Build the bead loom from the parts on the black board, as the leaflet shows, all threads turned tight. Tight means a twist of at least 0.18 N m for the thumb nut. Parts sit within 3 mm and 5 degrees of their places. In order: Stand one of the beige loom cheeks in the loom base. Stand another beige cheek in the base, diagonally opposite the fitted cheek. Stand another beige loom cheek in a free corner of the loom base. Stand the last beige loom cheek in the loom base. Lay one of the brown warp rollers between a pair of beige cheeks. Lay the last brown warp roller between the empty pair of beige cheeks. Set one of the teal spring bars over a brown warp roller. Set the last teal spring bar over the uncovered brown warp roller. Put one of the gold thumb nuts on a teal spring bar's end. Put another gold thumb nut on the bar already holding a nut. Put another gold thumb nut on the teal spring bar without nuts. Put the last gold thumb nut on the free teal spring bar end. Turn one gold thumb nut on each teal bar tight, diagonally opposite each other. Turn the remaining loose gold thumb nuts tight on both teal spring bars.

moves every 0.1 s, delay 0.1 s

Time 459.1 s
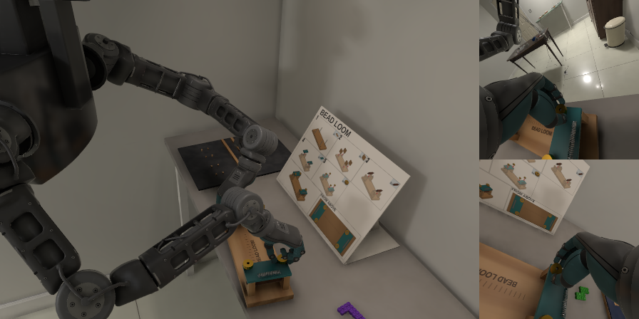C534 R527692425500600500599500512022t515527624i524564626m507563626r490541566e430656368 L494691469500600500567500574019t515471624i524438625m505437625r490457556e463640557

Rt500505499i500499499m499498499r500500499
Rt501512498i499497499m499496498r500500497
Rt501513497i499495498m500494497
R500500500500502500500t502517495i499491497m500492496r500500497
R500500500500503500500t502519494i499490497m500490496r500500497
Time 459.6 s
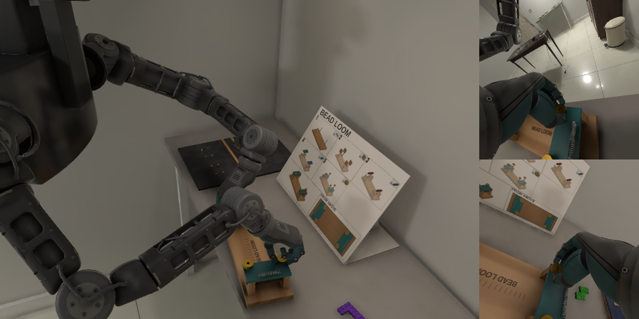C534 R527693425500600500599500511019t515529624i524563625m506561625r490541563e430656368 L494691469500600500567500574019t515471624i524438625m505438625r490457556e463640557

R500500500500504500500t502521493i498489496m499489496
R500500500500504500500r500500497
R500500500500504500500t503521493i498488496r500501497
R500500500500504500500t504524492i498487496m500488495
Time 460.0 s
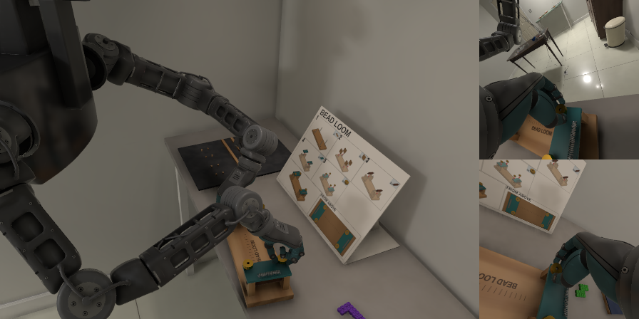C534 R527693425500600500600500506017t514529624i524563625m505560625r490541559e430657369 L494691469500600500567500574019t515471624i524438625m505438625r490457556e463640557

R500499501500504500500t505527490i498486495m500488494r500501497
R500499501500504500500t505528489i497485495
R500500501500504500500r500501498
R500500500500504500500m500487494
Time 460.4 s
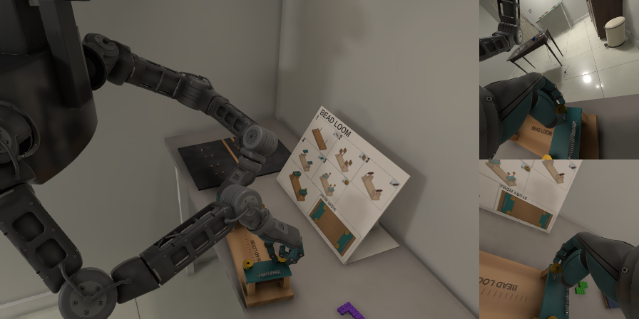C534 R527693425500600500600500500017t513530624i524563625m505560625r490542557e430657370 L494691469500600500567500574019t515472624i524438625m505438625r490457556e463640557

R500500500500503500500
R500500500500504500500
R500500500500504500500
R500500500500504500500
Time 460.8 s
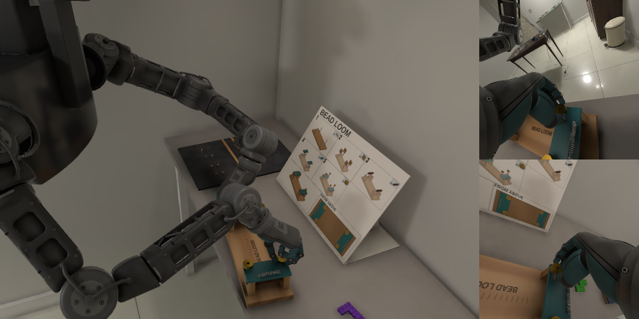C534 R527693425500600500600500496017t513530624i524562625m506560625r490543556e430657371 L494691469500600500567500574019t515471624i524438625m505438625r490457556e463640557

hold
hold
R500500500500502500500t507528489
R500500500500503500500
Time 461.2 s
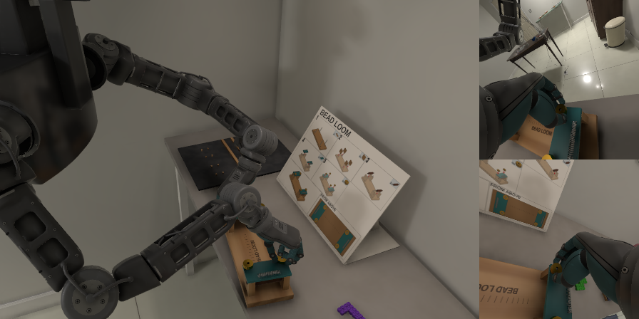C534 R527693425500600500600500492017t513530624i524562625m506560625r490543556e431658372 L494691469500600500567500574019t515471624i524438625m505438625r490457556e463640557

R500500500500504500500
R500500500500504500500
R500500500500504500500
R500500500500504500500t509528489
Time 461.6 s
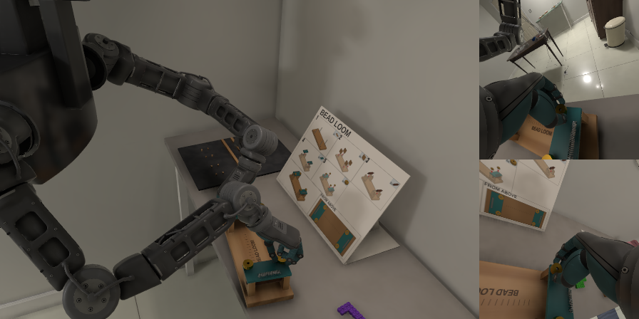C534 R527693425500600500599500488017t512530624i524562625m506561625r490543556e431658373 L494691469500600500567500574019t515471624i524438625m505438625r490457556e463640557

R500500499500504500500
R500500499500504500500
hold
hold
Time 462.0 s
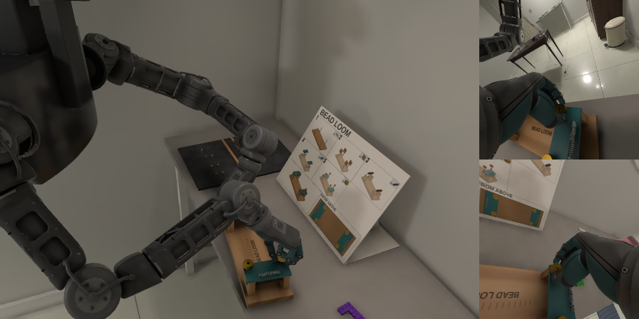C534 R527693425500600500599500483017t512530624i524562625m506561625r490543556e431659374 L494691469500600500567500574019t515471624i524438625m505437625r490457556e463640557

R500500500500502500500
R500499500500504500500
R500500500500505500500t511528489m499486493
R500500500500505500500
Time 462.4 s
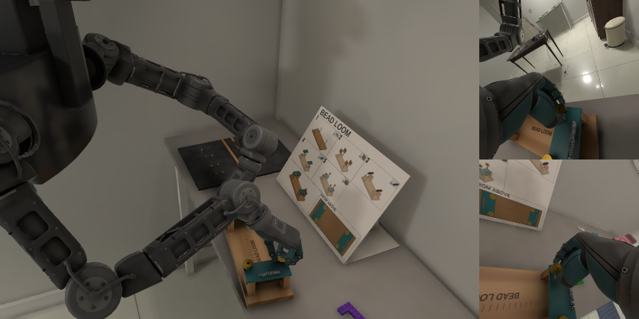C534 R527693425500600500598500480016t512530624i524562625m506561625r490543556e431659375 L494691469500600500567500574019t515471624i524438625m505438625r490457556e463640557

R500500499500504500500
R500500499500504501500
hold
R500499500500502500500
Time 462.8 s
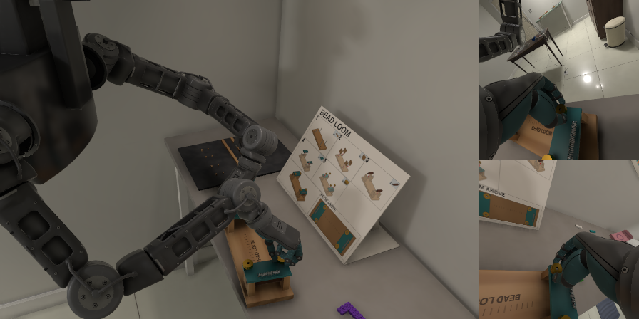C534 R527693425500600500597500475016t512530624i524562625m505560625r490543556e431659376 L494691469500600500567500574019t515471624i524438625m505437625r490457556e463640557

hold
Rt512529489
hold
R500500499500502500500
R500500499500504500500
R500500499500505500500t513529488
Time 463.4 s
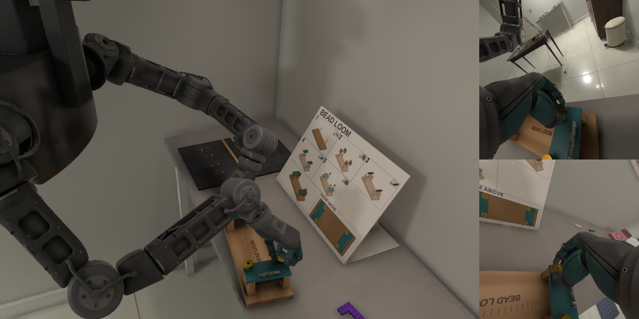C534 R527693425500600500596500473016t512530624i524562625m505560625r490543556e431659376 L494691469500600500567500574019t515471624i524438625m505437625r490457556e463640557

R500500499500505500500
R500499499500505500500
R500499499500505500500
hold
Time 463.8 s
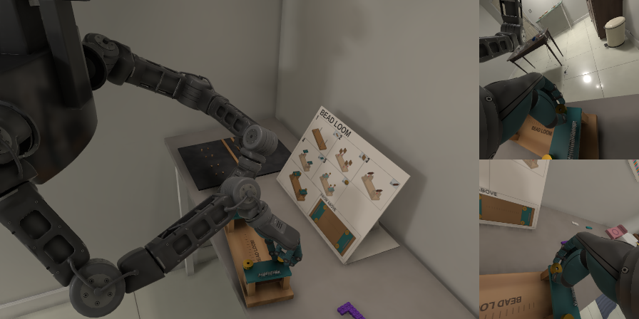C534 R527693425500600500595500468016t513530624i524562625m505560625r490543556e432660377 L494691469500600500567500574019t515471624i524438625m505437625r490457556e463640557

hold
R500500499499497500500t512526490i497487496m500488495
R500500499499493500500t512521493i497490497m500491496r500501499
R500499499500492500500t511517495i498491497m500492497
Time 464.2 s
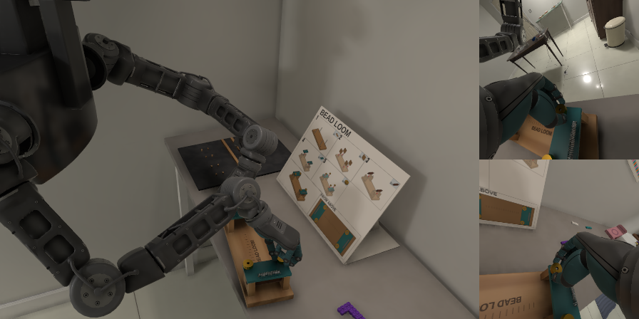C534 R527693425500600500596500471017t515530624i524563626m506560625r490543556e431659377 L494691469500600500567500574019t515471624i524438625m505438625r490457556e463640557

R501500500500492500500t508515495i498492497m500493497
R501500500500495500500t506513497i498493498m500494498
Rt504512497i498494498m500495498
Rt504511497m500496498
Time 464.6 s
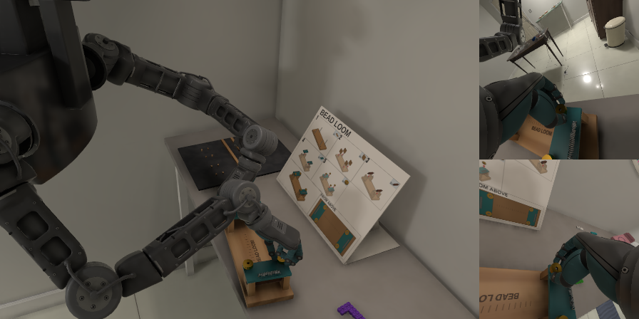C534 R527693425500600500598500479018t517529624i524563625m506560625r490544555e431659375 L494691469500600500567500574019t515471624i524438625m505438625r490457556e463640557

Rt503511497m500497498
Rt503510497i499495498
Rm500497499
hold
R501500501500500500500t503509498
hold
Ri499495499
hold
Rt503510498
Rt501505499i500498499m500499499 Lt500495499i500501500m500504499
Rt500501500i500500499m500500501 Lt501500500i500501500m500501500
Rt500498500i500502500m500502500 Lt500502500i500498500m500498500
Rt501496500i500504500m500504500 Lt500504500i500496500m500496500
R500500500t501492500i500510501m500513500r500499503 Lt500508500i500489500m500489500r500501502
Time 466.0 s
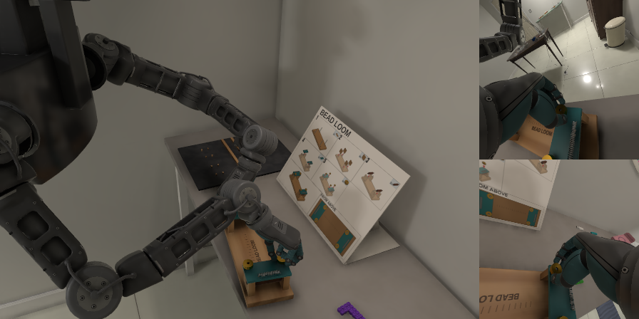C534 R527693425500600500598500479021t515527625i524564625m506561626r490544555e431659375 L494691469500600500567500574021t515473624i524437625m505437625r490457556e463640557

Rt500492500i500508501m500512500r500497506 Lr500502506
Rt499496500i500505500m500508500r500498507 Lt500504500m501494500r500503507
Rt499500500r500498507 Lr500502506
Lr500501505
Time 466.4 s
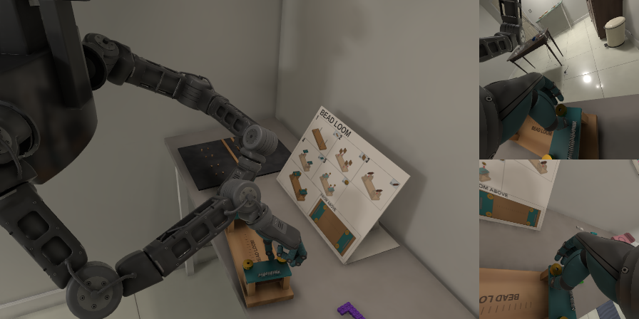C534 R527693425500600500598500479039t516519625i524573626m506573625r490541561e431659375 L494691469500600500567500574038t515480624i524427625m506427625r490459561e463640557

Rr500499503 Li499500500
hold
Rr500500501
R500499500m501500500
L500499500
